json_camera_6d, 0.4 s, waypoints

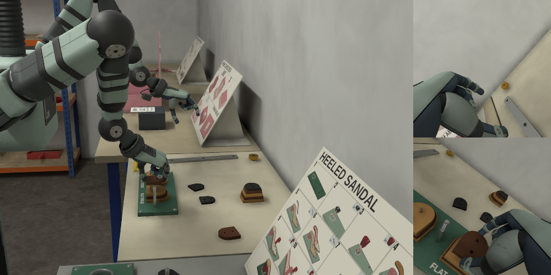R -139 109 1220, -4 82 57, 99 -3 12, 28, tips 13 11 105, 13 65 105, 5 38 52, -8 36 46. L -64 -68 1481, 32 89 33, -94 34 -1, 40, tips 13 -3 104, 13 -75 105, 5 -36 62, -8 -34 55. Base. Camera 553, 1 -95 -31
{"right": {"position": [-0.139, 0.109, 1.220], "rotation": [-0.115, -0.575, 0.810, 0.993, -0.035, 0.116], "gripper": 0.028, "thumb": [0.013, 0.011, 0.105], "index": [0.013, 0.065, 0.105], "middle": [0.005, 0.038, 0.052], "ring": [-0.008, 0.036, 0.046]}, "left": {"position": [-0.064, -0.068, 1.481], "rotation": [0.127, 0.308, -0.943, -0.939, 0.343, -0.015], "gripper": 0.040, "thumb": [0.013, -0.003, 0.104], "index": [0.013, -0.075, 0.105], "middle": [0.005, -0.036, 0.062], "ring": [-0.008, -0.034, 0.055]}, "base": [0.000, 0.000, 0.000]}

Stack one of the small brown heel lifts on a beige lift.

{"right": {"position": [-0.139, 0.111, 1.220], "rotation": [-0.109, -0.573, 0.812, 0.993, -0.032, 0.111], "gripper": 0.013, "thumb": [0.014, 0.027, 0.102], "index": [0.015, 0.051, 0.102], "middle": [0.005, 0.038, 0.052], "ring": [-0.008, 0.036, 0.046]}, "left": {"position": [-0.064, -0.068, 1.480], "rotation": [0.127, 0.310, -0.942, -0.939, 0.343, -0.014], "gripper": 0.040, "thumb": [0.013, -0.003, 0.104], "index": [0.013, -0.076, 0.105], "middle": [0.005, -0.036, 0.062], "ring": [-0.008, -0.034, 0.055]}, "base": [0.000, 0.000, 0.000]}
